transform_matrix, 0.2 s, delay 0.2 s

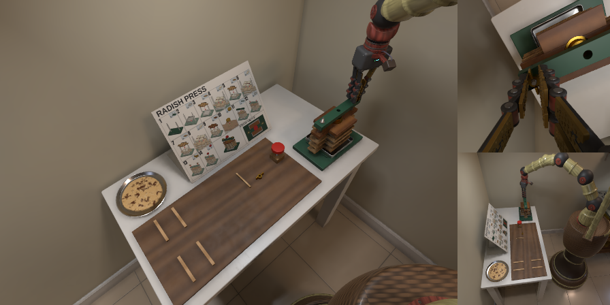R 751 -68 203, 1 0 -100, -24 97 0, 15. Camera 47 335 801, 62 6 -78, -1 -100 -8
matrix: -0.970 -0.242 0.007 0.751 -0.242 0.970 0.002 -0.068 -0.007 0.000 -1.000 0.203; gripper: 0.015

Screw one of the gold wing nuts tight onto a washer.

matrix: -0.956 -0.293 0.005 0.751 -0.293 0.956 0.001 -0.068 -0.006 0.000 -1.000 0.203; gripper: 0.010
